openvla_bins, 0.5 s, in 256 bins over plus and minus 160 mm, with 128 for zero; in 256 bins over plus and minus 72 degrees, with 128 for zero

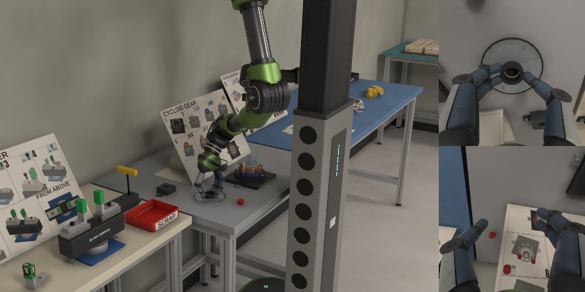R 138 -88 2336, -1 94 35, -32 32 -89, 81, tips 0 -50 145, 12 49 147, -12 48 147. L -35 162 1973, 0 94 34, -77 22 -60, 33, tips 0 26 145, 12 -24 146, -12 -22 146. Base. Camera 856, 0 -94 -35

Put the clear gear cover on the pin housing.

128 128 128 128 128 128 164 128 128 128 128 128 128 128 128 128 129 113 122 128 131 129 34 128 127 128 128 130 128 128 130 128 128 128 128
